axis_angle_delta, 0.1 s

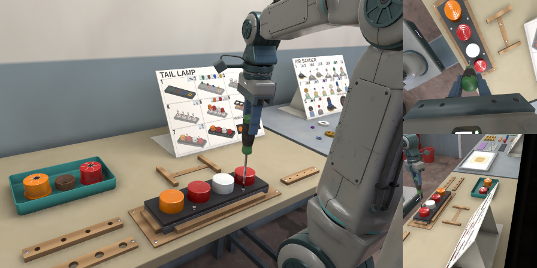R 374 -120 1079, 0 -1 -100, 92 -39 1, 31. Base. Camera -117 388 1351, 74 -55 -40, -57 -82 6

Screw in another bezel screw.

position: 0.0 0.1 0.0; rotation: 0.00 0.01 1.00 29.2; gripper: 2.1
base: 0.0 0.0 0.0
